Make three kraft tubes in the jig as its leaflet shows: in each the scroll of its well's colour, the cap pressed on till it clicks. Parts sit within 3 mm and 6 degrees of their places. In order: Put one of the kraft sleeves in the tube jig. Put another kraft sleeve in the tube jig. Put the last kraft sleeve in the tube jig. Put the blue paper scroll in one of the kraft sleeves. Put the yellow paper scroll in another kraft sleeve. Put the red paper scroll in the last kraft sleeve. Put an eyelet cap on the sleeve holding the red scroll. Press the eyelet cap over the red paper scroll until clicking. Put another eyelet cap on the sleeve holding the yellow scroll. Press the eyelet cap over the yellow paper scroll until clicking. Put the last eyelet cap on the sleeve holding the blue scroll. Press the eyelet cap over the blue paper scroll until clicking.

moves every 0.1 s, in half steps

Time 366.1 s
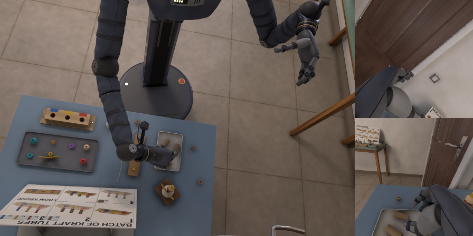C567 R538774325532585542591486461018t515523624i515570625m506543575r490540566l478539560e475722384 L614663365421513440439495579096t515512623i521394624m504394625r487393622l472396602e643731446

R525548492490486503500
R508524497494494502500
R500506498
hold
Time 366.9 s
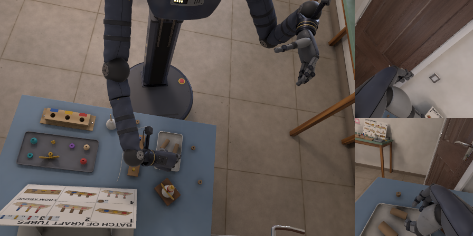C567 R541781324528587540593485467018t515523624i515570625m506543575r490540566l478539560e483718381 L614663366421512440440495579096t515512623i521394624m504394625r487393622l472396602e643731446

R519536509
R517540513500502500500
R515534513
R509526513
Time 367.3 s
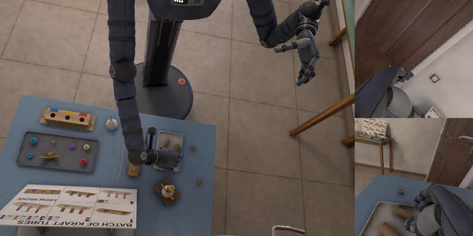C567 R545789327528587540593485467018t515523624i515570625m506543575r490540566l478539560e489717380 L614663365421512440440495579096t515512623i521394624m504394625r487393622l472396602e643731446

R505518508500500500500
R504514506
R504506502
hold
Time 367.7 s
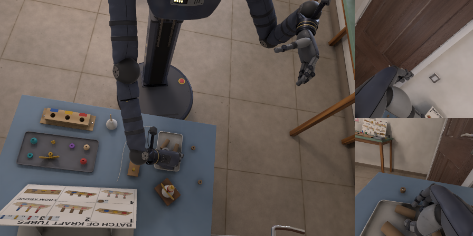C567 R546792328528587540593485467018t515523624i515570625m506543575r490540566l478539560e491716380 L614663366421512440440495579096t515512623i521394624m504394625r487393622l472396602e643731446

hold
hold
Rt500505500i500497500
hold
Ri500497500
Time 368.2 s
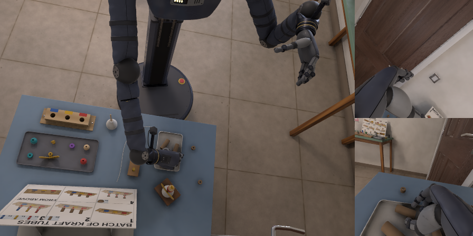C567 R546792328528587540593485467013t516527624i515568625m506543574r490540566l478539560e491716380 L614663366421512440440495579096t515512623i521394624m504394625r487393622l472396602e643731446

Rt499504500i500497500
Rt499504500i500497500
Ri500496500
Rt500504500i500496500
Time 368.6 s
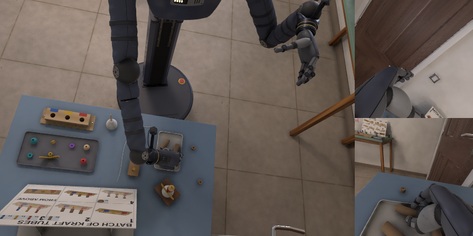C567 R546792328528587540593485467007t515531624i515565625m506543574r490540566l478539560e491716380 L614663366421512440440495579096t515512623i521394624m504394625r487393622l472396602e643731446

Rt500504500i500496500
Rt500504500i500496500
Rt500502499i500498499
Rt501506498i501494498m500500498r500501498l501500498
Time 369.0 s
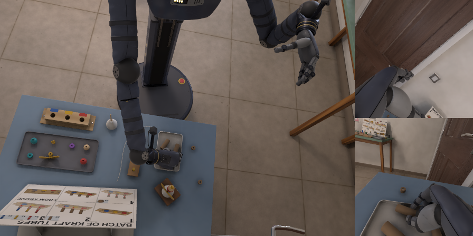C567 R546792328528587540593485467005t515533624i515563625m506543574r490540566l478539559e491716380 L614663366421512440440495579096t515512623i521394624m504394625r487393622l472396602e643731446

Rm500500497r500500497
R500492500t501507498i501494498l501500497
R500474500m500500497r500500497
R488460501498500500500t500506498m500500497r500500497l501500498
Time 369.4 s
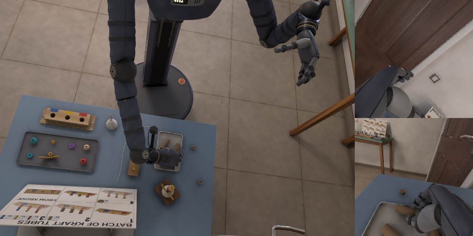C567 R546788328528587540593485467004t515534624i516562625m506543571r490540562l479539556e488719382 L614663365421512440440495580096t515512623i521394624m504394625r487393622l472396602e643731446

R471450508496502500500m500500497l500500498
R453444514496504502500m500500497r500500497l500500498
R434438521494508502500
R418434526490510503500m500500497r500501498l500501498e386520554
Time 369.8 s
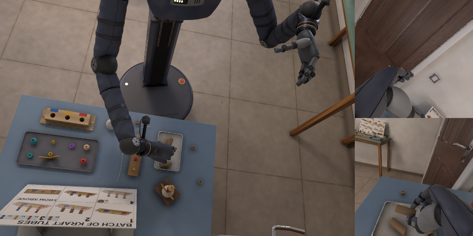C567 R535776331528590534592485463004t515534624i516562625m506544568r490540559l479540554e471727391 L614663365421512440440495580096t515512623i521394624m504394625r487393622l472396602e643731446

R401432531488514505500
R389432534485518507500
R383436535483524511500m500501498r500501499l500501499
R379440537481530515500
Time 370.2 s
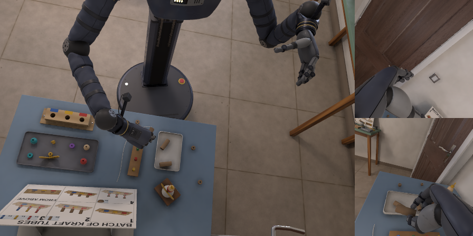C567 R511762338525595518586486451004t515534624i516562625m506544565r490541558l478541553e444727406 L614663365421512440440495580096t515512623i521394624m504394625r487393622l472396602e643731446

R377446537479534518500
R375452539478534522500t501506499r500502499
R375458539478536526500
R377466539478538530500e417432596
